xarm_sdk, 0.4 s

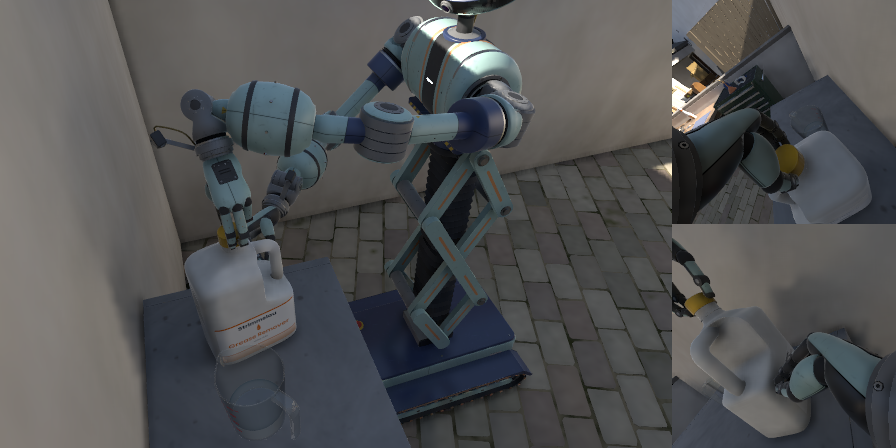R 615 251 113, -1 94 -34, 100 2 1, 0, tips 14 41 124, 22 51 125, 4 49 125, -12 51 122. L 675 342 295, 0 0 -100, 20 -98 0, 41, tips 15 -18 124, 24 -74 125, 6 -74 125, -10 -43 56. Camera 694 1029 902, -22 -71 -67, -95 31 -1
right.set_servo_cartesian([615.5, 250.9, 113.1, 178.4, -70.3, 92.5])
right.set_gripper_position(0)
right.move_thumb(14.4, 41.2, 123.9)
right.move_index(21.5, 50.8, 125.3)
right.move_middle(3.9, 49.5, 124.7)
right.move_ring(-12.3, 50.8, 121.8)
left.set_servo_cartesian([674.9, 341.8, 295.0, 179.8, -0.1, 11.7])
left.set_gripper_position(360)
left.move_thumb(15.1, -18.2, 124.3)
left.move_index(23.6, -73.9, 125.3)
left.move_middle(6.2, -73.7, 125.0)
left.move_ring(-10.4, -42.7, 56.0)

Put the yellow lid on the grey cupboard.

right.set_servo_cartesian([614.9, 251.9, 112.9, 178.5, -70.2, 92.5])
right.move_thumb(15.4, 44.1, 123.0)
right.move_index(20.7, 49.2, 124.8)
right.move_middle(4.0, 49.4, 124.0)
right.move_ring(-12.3, 51.5, 121.8)
left.set_servo_cartesian([674.5, 342.6, 296.4, 179.8, -0.1, 11.6])
left.set_gripper_position(228)
left.move_thumb(15.9, -32.7, 122.0)
left.move_index(22.8, -67.9, 124.4)
left.move_middle(5.6, -66.9, 123.4)
left.move_ring(-10.4, -42.8, 56.0)
